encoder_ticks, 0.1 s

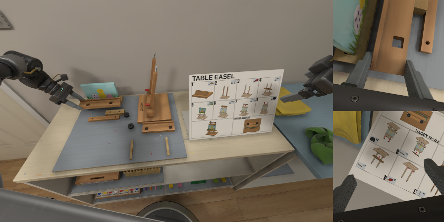R joints 146 53 -123 123 -70 2 107, 531 -359 1054, 57 0 -82, -63 64 -44, 110. L joints 103 58 -127 53 -62 55 -162, 552 551 822, 14 -55 -82, -97 -26 0, 50. Torso joints 603. Camera 130 13 1299, 68 11 -73, 15 -99 0
3707,2649,647,3448,1255,2068,3265,110,3217,2703,598,2646,1343,2672,200,50,603

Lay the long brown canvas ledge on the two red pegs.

3708,2649,647,3448,1254,2068,3265,110,3300,2729,631,2742,1281,2619,246,41,603
